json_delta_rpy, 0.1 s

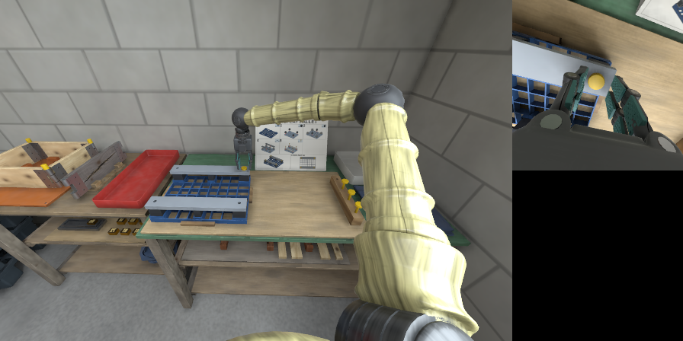R 814 -392 135, -1 -1 -100, -54 -84 1, 42. Base. Head -31 35. Camera 127 -47 627, 70 -42 -57, -52 -86 0

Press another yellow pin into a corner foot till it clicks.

{"arm": {"position": {"x": -11.4, "y": -13.2, "z": 4.3}, "rotation": {"roll": -1.0, "pitch": -2.6, "yaw": 0.0}}, "base": {"forward": -0.1, "left": 0.0, "turn_left": -0.1}}
